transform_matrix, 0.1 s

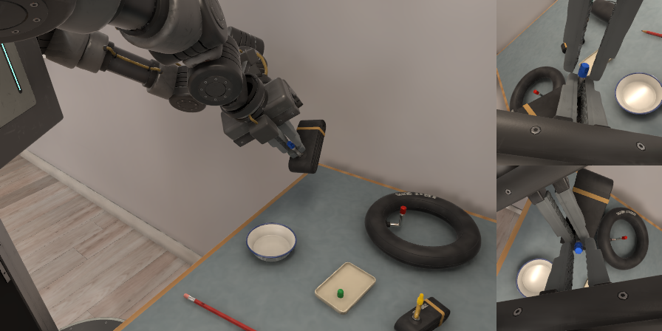R 608 59 202, 45 45 -77, 86 0 51, 16. L 619 78 180, 48 -74 -47, -80 -16 -57, 7. Camera 616 -518 506, -12 85 -52, 99 10 -7
right matrix: -0.231 0.860 0.455 0.608 0.891 -0.001 0.453 0.059 0.390 0.510 -0.767 0.202; gripper: 0.016
left matrix: -0.352 -0.803 0.480 0.619 -0.649 -0.160 -0.744 0.078 0.675 -0.573 -0.465 0.180; gripper: 0.007

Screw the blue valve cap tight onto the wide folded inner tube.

right matrix: -0.479 0.751 0.455 0.607 0.850 0.267 0.455 0.059 0.220 0.604 -0.766 0.203
left matrix: -0.353 -0.802 0.481 0.619 -0.650 -0.160 -0.743 0.078 0.673 -0.575 -0.465 0.181; gripper: 0.000
